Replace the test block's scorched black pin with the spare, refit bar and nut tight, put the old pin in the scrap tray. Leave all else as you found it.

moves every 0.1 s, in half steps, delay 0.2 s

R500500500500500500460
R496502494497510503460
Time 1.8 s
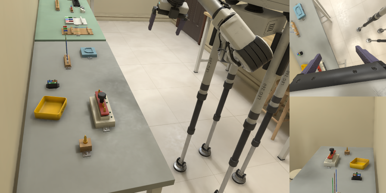C533 R527582505483595525598513518110e590569431

R488506486490524509460
R480514474479546513500e484516497
R472518462471566518500e494504500
R467522456464580519500e504494502
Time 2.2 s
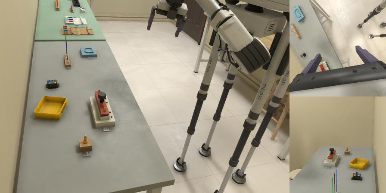C533 R524583502482596520598519498110e588571430

R464524452460586518460e502496501
R464522452460590513460e506492500
R464522452461592510472e503500499
R464524450460592507500e506496500
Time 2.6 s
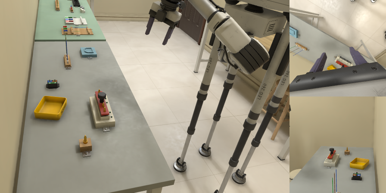C533 R516589491477597504567519428053e589570431

R462524451462592503500e503500499
R462522451461594501500e497510497
R462524451462596497500e503502499
R462526451466598492500e501506498
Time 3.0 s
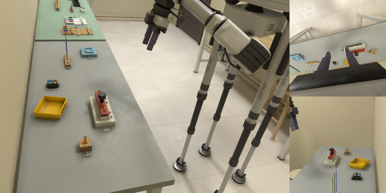C533 R507594480473596493504494400046e589571430

R464524452470598489500e489522495
R463526454472600488500e481534494
R463526454476600485500e489508500
R465526455477598482500e490496504
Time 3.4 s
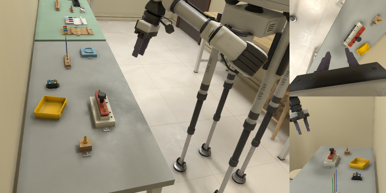C533 R500599471474596490443477421046e587575430

R465524455479598483500e481508503
R465526455484598482500e473522502
R465524455486598481500e468522504
R468526456488600482500e475498509
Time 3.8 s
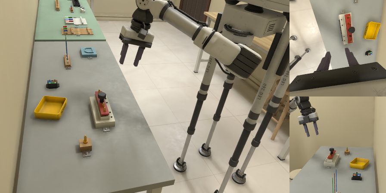C533 R492605461481598492403480484046e582577430

R468524458493600482500e476490511
R468522456494596482500e465508511
R468524458498594484500e458518513
R470524463499586487500e465500516
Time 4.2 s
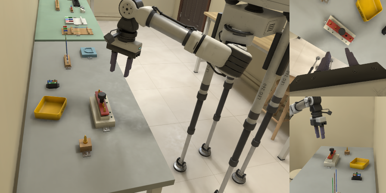C533 R485610451491600496416495554046e575577433

R476516468500572489500e473486517
R485510479501550492500e482492512
R490508487502532496500
R494504493501518498500
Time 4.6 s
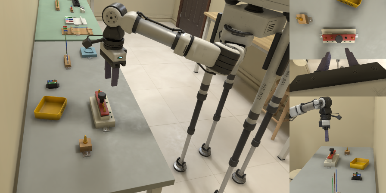C533 R480614444499600500458500591046e569577436

R497500497
R498500499500502500500
hold
hold
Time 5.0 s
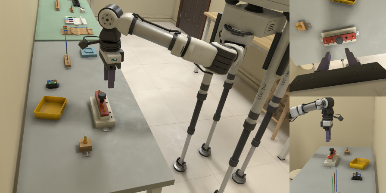C533 R479615443500600500463500593046e567578436

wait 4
R493514501500510500496
R484528502500522500500
R477542503500528500500
R475546503500530500500
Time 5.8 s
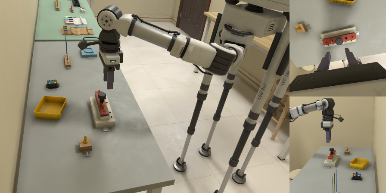C533 R477619444500600500473500596046e566580437

R481542503500524500500
R488536502500514500500e497512501
R496528500
R498520499500502500500
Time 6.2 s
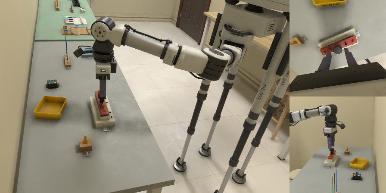C533 R473627444500600500487500599042e563584437

R500512500
R500506500
hold
hold
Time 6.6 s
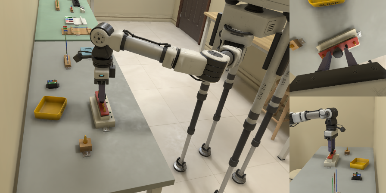C533 R473630444500600500488500599042e563586437

R500500500500500500460
R500500500500500500460
R500500500500500500460
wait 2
R499500502500500500467
R500500500
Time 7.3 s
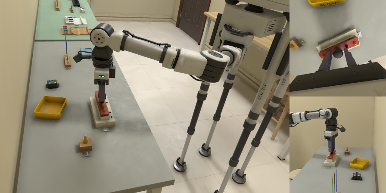C533 R473630444500600500488500599029e563586437

hold
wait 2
R500500500500452500500
R500500500499402502500e505494498
R500500500498384499500
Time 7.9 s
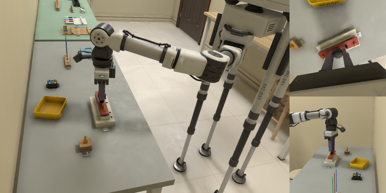C533 R473630444500600500475500597028e563586437

R500500500498384499500e504488502
R500500500498384499500
R501500498498382499500
R501500498498382499500e499488502
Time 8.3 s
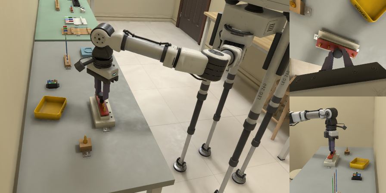C533 R473630444499600500406499533028e563584437

R500500500499384497500
R500500500499384497500
R502500501499384497500e501488503
R503500499499382497500
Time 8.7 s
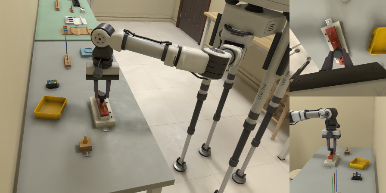C533 R473630444499600500409499458028e564583437

R503500499500382496500e498484506
R502500501500384496500
R502500501499384497500
R502500501501382498500e498488504
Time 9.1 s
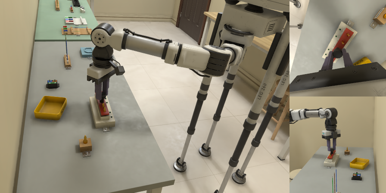C533 R473630444500600500474500403028e564580438

R502500501501382498500
R502502501501384498500e498486504
R502502501501384498500
R502502501499382497500e502484505
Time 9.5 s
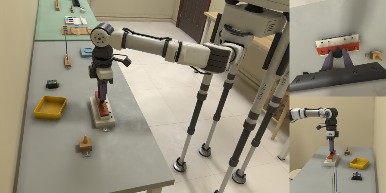C533 R473630444499600500566500425028e564577438

R502502501499382497500
R502502501499384497500e500484506
R503502499499384497500
R503502499499382497500e500482506
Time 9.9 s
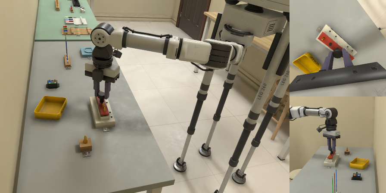C533 R473629444499600500600501503028e564574439

R503502499499382497500
R502502501499384497500e498480510
R503502499499392497511
R503502499501432498500
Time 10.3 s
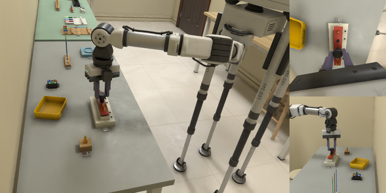C533 R473629444499600500563501578028e565570440

R503502499501474498500
hold
hold
hold
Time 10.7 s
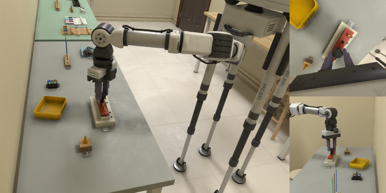C533 R473630444499600500545500589039e565569441

R499500502501510498500
R499500502500550500500e498502499
R499500502500592500500
R500500500502612501500e499518493
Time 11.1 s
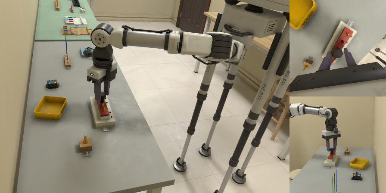C533 R473630444500600500566500575039e564570441

R498500499502616501500
R498498499500618500500e502514496
R500500500500618500500
R500500500500616500500e500514496
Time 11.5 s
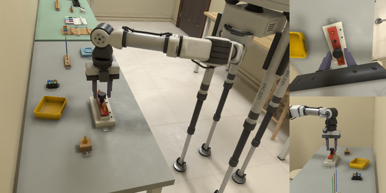C533 R473630444500600500600500498039e564574439

R500500500502616501500
R500500500502616501500e499512497
R500500500500616500500
R500500500500616500500e499512497
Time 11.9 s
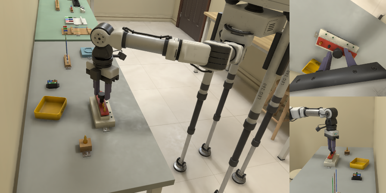C533 R473630444500600500563500422039e564577438

R500500500500618500500
R500500500500618500500e501508498
R500500500502616501500
R500500500502616501500e496510498
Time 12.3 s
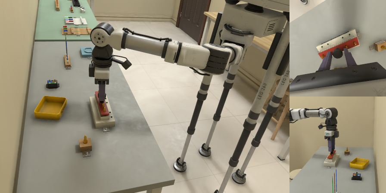C533 R473630444500600500480500402039e564580438

R500502500500616500500
R500500500500616500500e498508499
R500500500500618500500
R500500500500618500500e498506499
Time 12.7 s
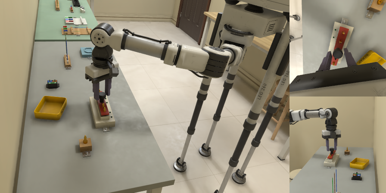C533 R473630444500600500418500443039e563582437

R500500500502616501500
R500498500502616501500e498506499
R500500500500616500500
R500500500500616500500e503506499
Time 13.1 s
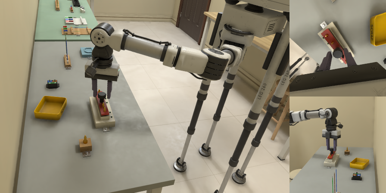C533 R473630444500600500407500537039e563584437

R500500500502618501461
R500500500502618501500e498504499
R500500500500608500500
R500500500500568500500
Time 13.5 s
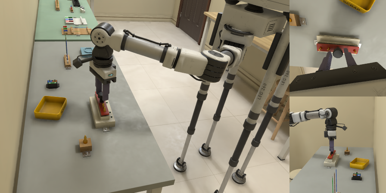C533 R473630444500600500459500591034e563586437

R500498500
R500498500500504500500
hold
hold
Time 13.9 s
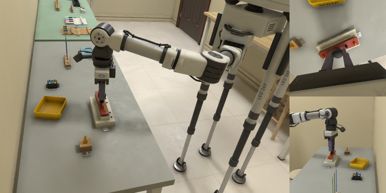C533 R473630444500600500488500599028e563586437

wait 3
R500496500
hold
hold
R500496500500450500500e502490501
R500496500500402500500
R500496500498386499500e504490502
R500496500498384499500
R501496498498382499500e499492502
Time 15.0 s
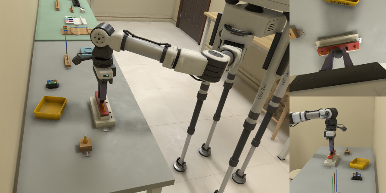C533 R473630444500600500445500583028e563585437

R501496498498382499500e504488502
R501498498498384499500
R501498498499384497500e498488504
R501498498499382497500
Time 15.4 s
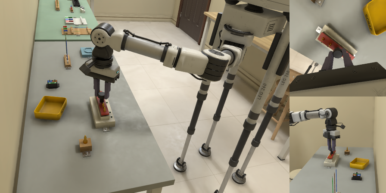C533 R473630444499600500400499500028e564584437

R501498498499382497500e498486504
R503498499499384497500
R503498499499384497500e498488504
R503498499500382496500
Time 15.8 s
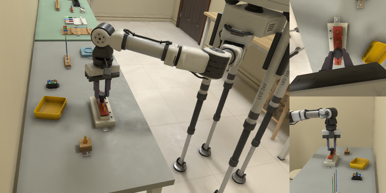C533 R473630444499600500428499431028e564582437

R503498499500382496500e500484506
R503498499499384497500
R503498499501384498500e498486504
R502498501501382498500
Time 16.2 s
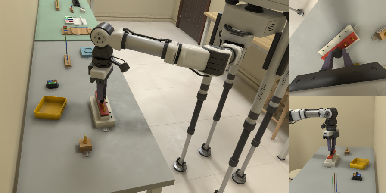C533 R473629444499600500517500402028e564579438

R502498501499382497500e502484505
R502498501499384497500
R503498499499384497500e500482506
R503500499499384497500
